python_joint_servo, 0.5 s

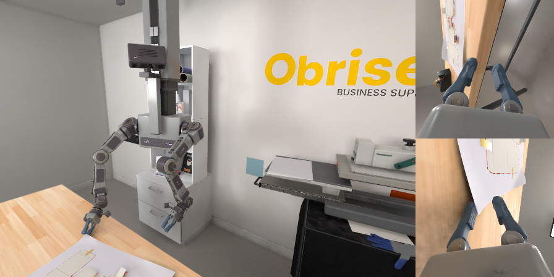R joints 51 26 39 56 -40 28 16, 455 -211 949, 83 23 -50, 49 13 86, 25. L joints 60 -19 -17 93 -7 91 89, 284 153 957, 81 -31 -50, -46 18 -87, 25. Torso joints 770. Base. Camera 1124 675 1671, -92 -32 -22, -33 94 1
right.servo_j([0.895, 0.457, 0.681, 0.982, -0.703, 0.488, 0.271])
right.gripper.move(0.025)
left.servo_j([1.041, -0.327, -0.295, 1.616, -0.127, 1.594, 1.555])
left.gripper.move(0.025)
torso.move(0.770)
base.move(0.000, 0.000, 0.000)

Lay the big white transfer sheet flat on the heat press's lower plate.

right.servo_j([0.896, 0.411, 0.709, 0.919, -0.643, 0.469, 0.308])
right.gripper.move(0.026)
left.servo_j([1.041, -0.327, -0.297, 1.618, -0.127, 1.594, 1.557])
